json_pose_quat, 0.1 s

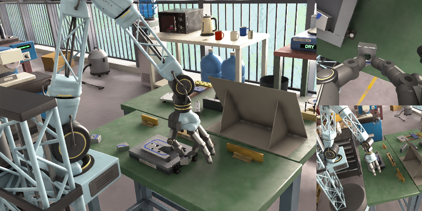R 389 -261 120, -1 0 -100, 23 -97 0, 8, tips 0 -19 177, 30 95 176, 0 13 179, -30 98 175. Camera -524 -843 767, 74 56 -38, 57 -82 -9
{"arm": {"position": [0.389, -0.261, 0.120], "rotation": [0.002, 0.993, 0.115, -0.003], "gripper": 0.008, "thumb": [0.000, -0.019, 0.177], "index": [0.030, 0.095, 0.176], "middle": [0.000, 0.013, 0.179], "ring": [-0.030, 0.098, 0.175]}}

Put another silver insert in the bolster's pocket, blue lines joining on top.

{"arm": {"position": [0.400, -0.244, 0.121], "rotation": [0.003, 0.963, 0.271, -0.003], "gripper": 0.000, "thumb": [0.000, 0.008, 0.164], "index": [0.030, 0.094, 0.176], "middle": [0.000, -0.023, 0.158], "ring": [-0.030, 0.095, 0.176]}}
